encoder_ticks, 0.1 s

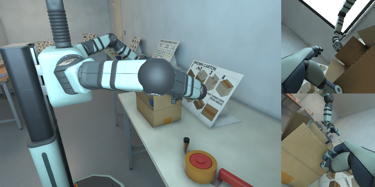R joints 105 57 51 95 -4 -43 -102, 509 -152 943, 10 52 -85, 15 83 53, 5, tips 12 30 105, 18 48 105, 3 48 105, -10 49 102. L joints 110 28 15 75 -69 -35 -60, 533 88 982, 3 -65 -76, -5 76 -65, 81, tips 13 31 89, 18 -110 90, 3 -110 91, -11 -111 88. Torso joints 706. Base. Camera 73 -790 1282, 34 86 -38, 92 -39 -5
3245,2697,2627,3126,2004,1564,892,5,12,30,105,18,48,105,3,48,105,-10,49,102,3297,2362,2215,2896,1260,1654,1364,81,13,31,89,18,-110,90,3,-110,91,-11,-111,88,706,0,0,2048

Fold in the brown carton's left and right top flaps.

3245,2694,2629,3128,2004,1569,895,5,12,30,105,18,48,105,3,48,106,-10,49,102,3299,2358,2215,2898,1263,1659,1364,81,12,31,89,18,-110,90,3,-111,91,-11,-111,88,706,0,0,2048
